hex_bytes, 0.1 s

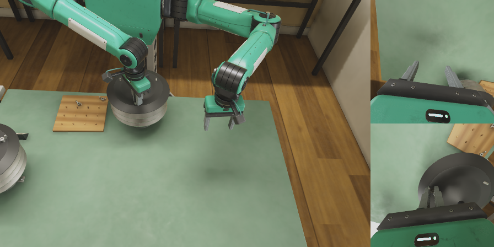R -114 744 680, 1 100 1, -60 0 80, 12. L 161 702 547, 1 100 0, -99 1 -11, 70. Camera 945, 6 79 62, 100 -8 0

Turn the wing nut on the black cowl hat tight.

8008008007FA8077FCCC88008008008008008005C4
